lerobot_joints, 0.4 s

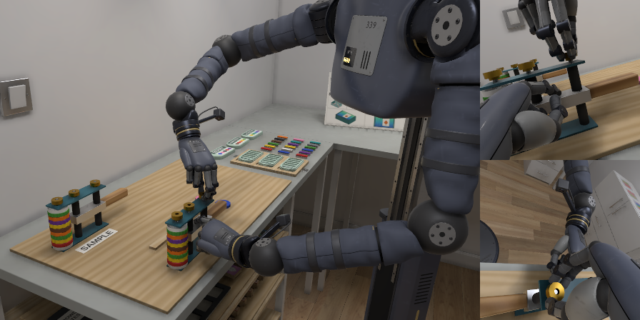R joints 64 47 -94 98 104 -50 -67, 423 -128 996, 0 -1 -100, -25 97 -1, 17, tips 16 31 124, 24 62 126, 7 64 125, -11 42 56, -22 42 51. L joints 3 12 -34 75 103 -33 -75, 416 -60 893, 4 -69 -73, -64 54 -54, 0, tips 33 -78 94, 28 -110 121, 6 -40 64, -10 -37 59, -22 -38 54. Torso joints 909. Camera 623 767 1423, -29 -89 -35, -96 29 4
{"right_j1.pos": 63.8, "right_j2.pos": 46.6, "right_j3.pos": -93.9, "right_j4.pos": 97.7, "right_j5.pos": 103.7, "right_j6.pos": -50.5, "right_j7.pos": -67.3, "right_grip.pos": 18, "right_thumb_x.pos": 16.1, "right_thumb_y.pos": 30.8, "right_thumb_z.pos": 124.3, "right_index_x.pos": 24.4, "right_index_y.pos": 62.0, "right_index_z.pos": 125.8, "right_middle_x.pos": 6.6, "right_middle_y.pos": 64.0, "right_middle_z.pos": 125.2, "right_ring_x.pos": -10.5, "right_ring_y.pos": 42.2, "right_ring_z.pos": 56.1, "right_little_x.pos": -21.9, "right_little_y.pos": 41.6, "right_little_z.pos": 51.1, "left_j1.pos": 3.1, "left_j2.pos": 11.7, "left_j3.pos": -34.1, "left_j4.pos": 75.4, "left_j5.pos": 103.0, "left_j6.pos": -33.0, "left_j7.pos": -74.9, "left_grip.pos": 0, "left_thumb_x.pos": 32.5, "left_thumb_y.pos": -78.3, "left_thumb_z.pos": 94.3, "left_index_x.pos": 28.5, "left_index_y.pos": -110.0, "left_index_z.pos": 121.2, "left_middle_x.pos": 5.5, "left_middle_y.pos": -40.1, "left_middle_z.pos": 63.9, "left_ring_x.pos": -9.7, "left_ring_y.pos": -37.3, "left_ring_z.pos": 58.8, "left_little_x.pos": -22.2, "left_little_y.pos": -37.6, "left_little_z.pos": 54.5, "t1.pos": 909.3}

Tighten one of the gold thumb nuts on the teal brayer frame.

{"right_j1.pos": 57.2, "right_j2.pos": 53.4, "right_j3.pos": -91.0, "right_j4.pos": 110.7, "right_j5.pos": 66.7, "right_j6.pos": -35.7, "right_j7.pos": -8.9, "right_grip.pos": 3, "right_thumb_x.pos": 16.7, "right_thumb_y.pos": 44.8, "right_thumb_z.pos": 120.2, "right_index_x.pos": 22.7, "right_index_y.pos": 54.2, "right_index_z.pos": 123.5, "right_middle_x.pos": 6.3, "right_middle_y.pos": 57.5, "right_middle_z.pos": 122.7, "right_ring_x.pos": -10.7, "right_ring_y.pos": 42.4, "right_ring_z.pos": 55.7, "right_little_x.pos": -21.3, "right_little_y.pos": 41.2, "right_little_z.pos": 51.2, "left_j1.pos": 4.0, "left_j2.pos": 12.1, "left_j3.pos": -35.6, "left_j4.pos": 74.1, "left_j5.pos": 101.0, "left_j6.pos": -31.9, "left_j7.pos": -72.5, "left_grip.pos": 0, "left_thumb_x.pos": 32.9, "left_thumb_y.pos": -78.1, "left_thumb_z.pos": 94.3, "left_index_x.pos": 21.6, "left_index_y.pos": -81.0, "left_index_z.pos": 126.2, "left_middle_x.pos": 5.6, "left_middle_y.pos": -40.1, "left_middle_z.pos": 63.8, "left_ring_x.pos": -9.7, "left_ring_y.pos": -37.4, "left_ring_z.pos": 58.6, "left_little_x.pos": -21.6, "left_little_y.pos": -36.8, "left_little_z.pos": 54.8, "t1.pos": 909.3}
